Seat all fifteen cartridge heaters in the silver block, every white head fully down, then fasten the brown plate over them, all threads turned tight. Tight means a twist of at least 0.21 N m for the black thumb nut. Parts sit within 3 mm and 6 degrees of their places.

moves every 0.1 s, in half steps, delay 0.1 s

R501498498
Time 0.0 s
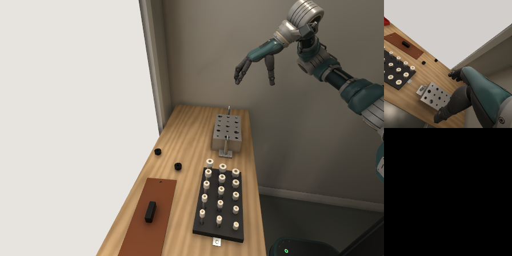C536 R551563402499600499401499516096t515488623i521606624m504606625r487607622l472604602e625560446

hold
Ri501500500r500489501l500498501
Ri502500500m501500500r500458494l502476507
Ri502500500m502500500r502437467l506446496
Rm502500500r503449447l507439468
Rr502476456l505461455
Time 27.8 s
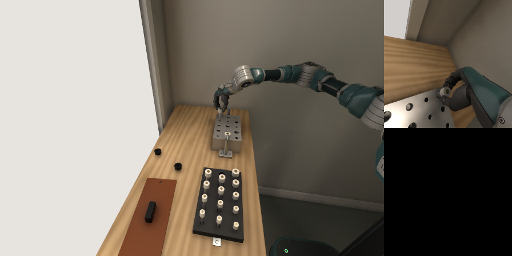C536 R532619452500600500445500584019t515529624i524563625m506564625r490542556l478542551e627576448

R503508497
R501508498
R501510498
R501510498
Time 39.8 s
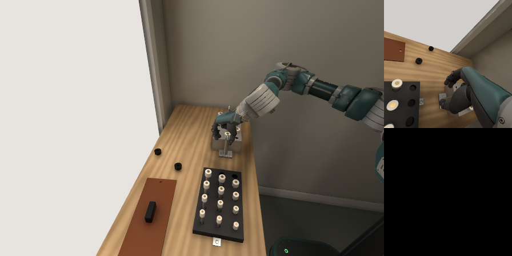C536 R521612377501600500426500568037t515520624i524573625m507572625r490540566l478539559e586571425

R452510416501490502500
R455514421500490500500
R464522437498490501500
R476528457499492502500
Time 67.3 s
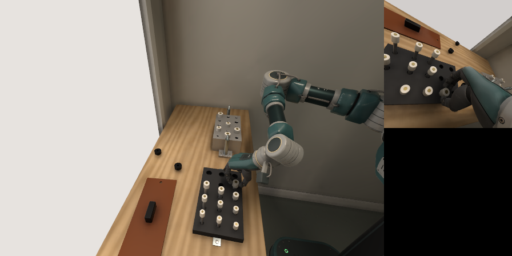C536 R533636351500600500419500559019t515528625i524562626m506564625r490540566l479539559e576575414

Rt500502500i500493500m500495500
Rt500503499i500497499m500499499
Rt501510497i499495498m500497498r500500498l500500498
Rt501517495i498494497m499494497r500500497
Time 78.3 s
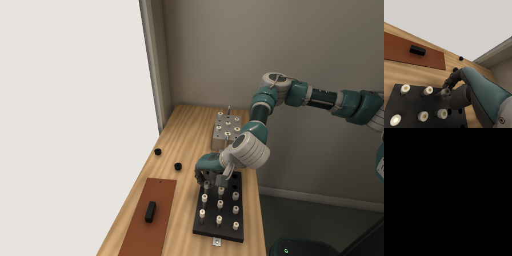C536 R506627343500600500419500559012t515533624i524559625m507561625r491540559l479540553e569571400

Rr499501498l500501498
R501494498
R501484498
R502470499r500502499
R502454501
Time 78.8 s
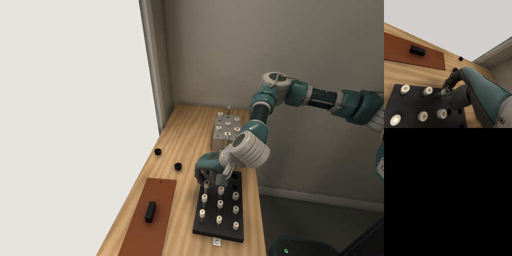C536 R506625343500600500419500559012t515533624i524559625m507561625r490541556l478541551e569570400

R504440507500502500500
R512430528500506500500t501511497
R521430552500510500500t501513496i499494498m499494498
R528442577500510500500t502514496i498493498m499493498
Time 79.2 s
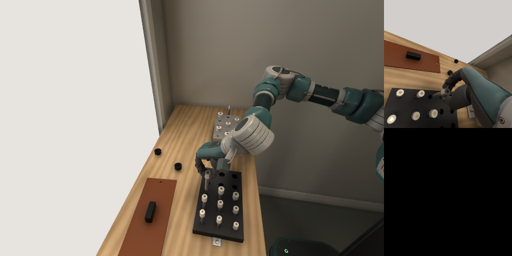C536 R507614346500600500421500561012t515533624i524559625m507561625r490543556l478541551e571564402

R534458590499508498500t502515495m499493497
R535472594499508498500
R535482596502508499500i499492497
R535488596502510499500
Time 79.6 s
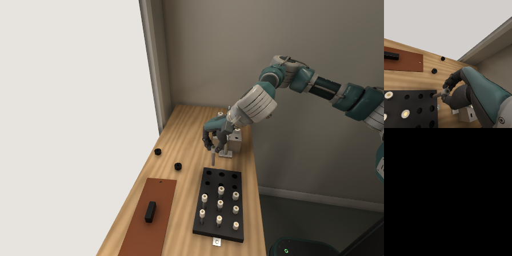C536 R514604365500600499425501566011t516533624i523560626m506561625r490543556l478541551e580560416

R536490598500510500500
R536490598500510500500
R536488598502510499500
R535488596502510499500t500509497i499495498m500495498
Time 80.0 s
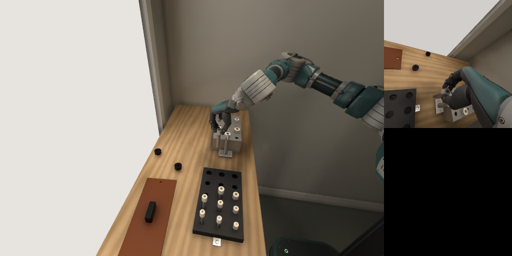C536 R521602387500600500430500571011t516534624i524559625m505561625r490543556l478541551e594561431

R535488596500510500500
R536490598500510500500
R536490598502510499500i499495499
R536490598502508499500
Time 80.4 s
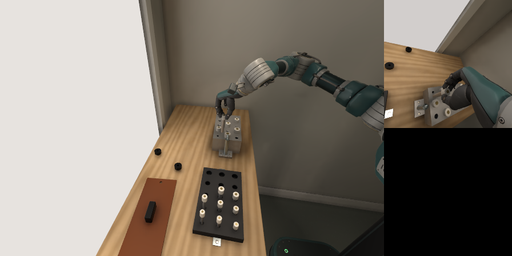C536 R529600409500600500435500576012t515533624i524559625m505561625r490543556l478541551e609564441

R533488597500508500500
R534490599500508500500
R535492596502508499500
R534500592502508499500t501512497i499494498
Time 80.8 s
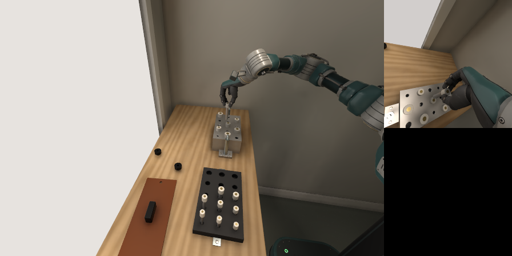C536 R536598431500600500440500580012t515533624i524559625m505561625r490543556l478541551e624567447

R531512581500506500500
R522530556500506500500
R512540528
R504536507502502499500
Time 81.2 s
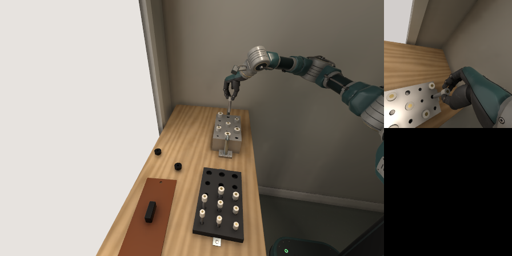C536 R542601448500600500444500583011t515533624i524559625m506561625r490543556l478541551e634571450

R504524499e506500500
R503512497
hold
hold
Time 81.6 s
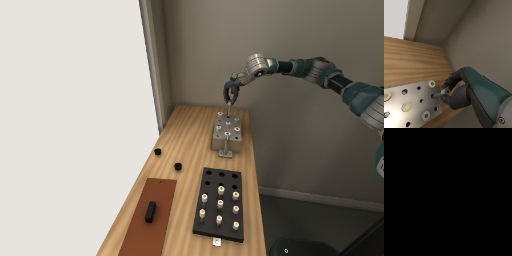C536 R543607450500600500445500583011t515533624i524559625m506561625r490543556l478541551e636572450

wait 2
R499500496
R497502497
R497506497
R499508496
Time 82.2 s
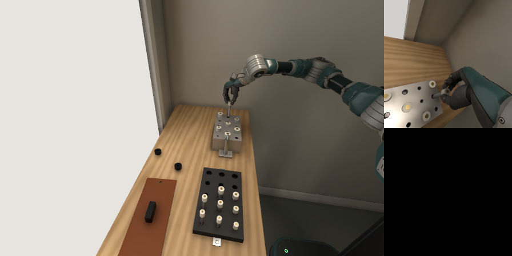C536 R542608450500600500445500584011t515533624i524559625m506561625r490543556l478541551e635572450

R501510496
R501510498
R503510497
R503508497
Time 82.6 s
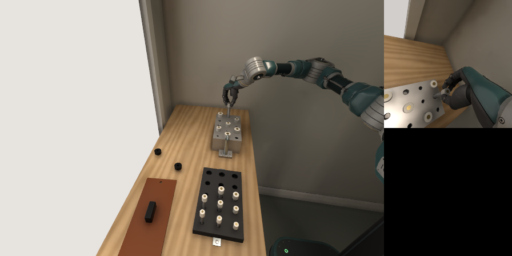C536 R542610449500600500445500583011t515533624i524559625m506561625r490543556l478541551e635572450

R503506497
hold
hold
R501498498
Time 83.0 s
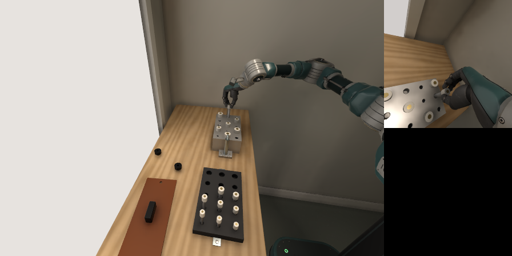C536 R542612449500600500445500584011t515533624i524559625m506561625r490543556l478541551e636573450

hold
R501506498
R503518497
R503532497t501512496i498493497
R503540497
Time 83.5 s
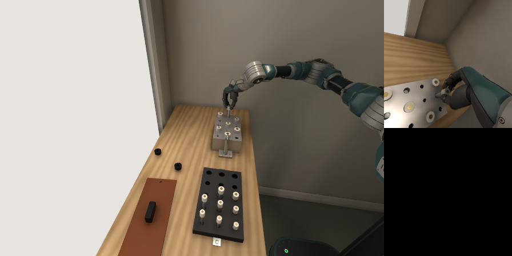C536 R542615449500600500445500584011t515533624i524559625m506561625r490543556l478541551e636573450

R503544497t501510497i498495498m501495498
R501540498
R501530496
R501518496
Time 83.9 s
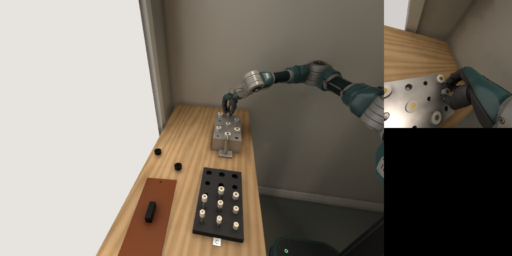C536 R542624449501600500445500584012t515533624i524559625m506561625r490543556l478541551e636575450

R501508498
R501502498
hold
Rt501511497i499494498
Rt501512496i499493498m499494498
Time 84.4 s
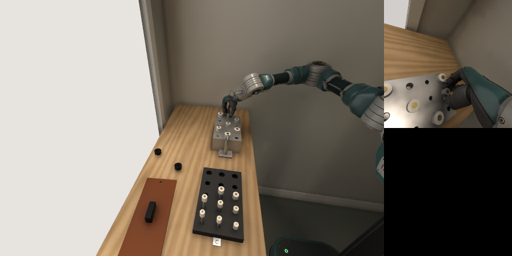C536 R542626449500600500445500584012t515533624i524559625m507561625r490543556l478541551e636576450

Rt500506498i499497499m500497499
Rt500499500i499500500m501500500
R503498497i500501500m501501500
Rt500499500i500502500m500502500
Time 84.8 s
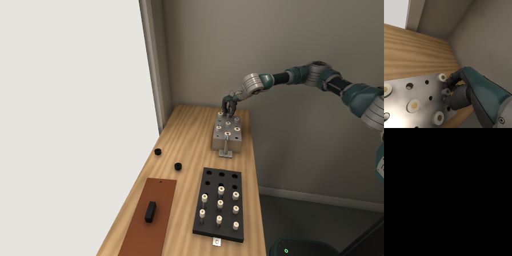C536 R542626449500600500445500584015t515531624i523560625m507562625r490543556l478541551e636576450

R501488498t500498500i500502500m500502500
R501476498t500497500i500503500m500503500
R499458490t500492500i500510500m500508500r500500503l500500502
R498438478500496500500r500499504l500499503
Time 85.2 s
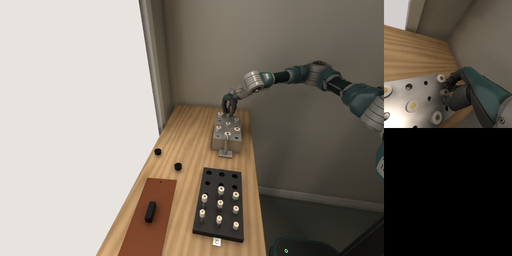C536 R542623449500600500445500584020t515529624i524563625m507565625r490543556l478541551e636575450

R491436455500492500500r500498507l501498506
R485448425500492500500l500499503e469476494
R479468404500492500500r500500504
R479484394500492500500r500500502l500500502
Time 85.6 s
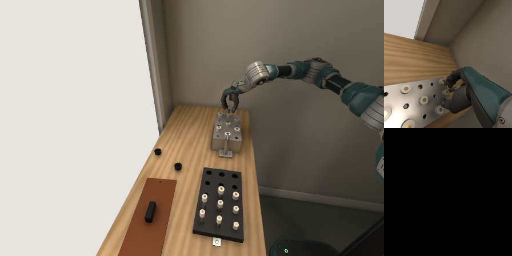C536 R540611437500600500441500581033t515523624i524571625m507571625r490541563l478540556e632572449

R480498391500492500500r500500502
R478502392500490500500
R479502394500490500500r500500502l500500502
R480502391498490501500r500499501
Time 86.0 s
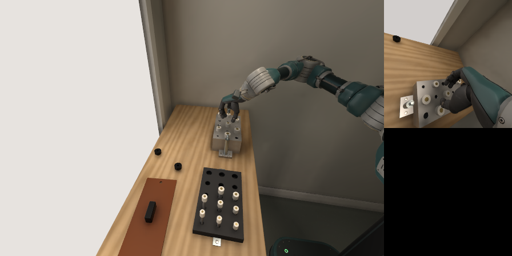C536 R534611411500600501435500576033t515523624i524571625m507571625r490541565l478540558e615568444

R480504391498490501500e432482465
R478504392500490500500l501499501e429484460
R479502394500490500500
R480502393500490500500
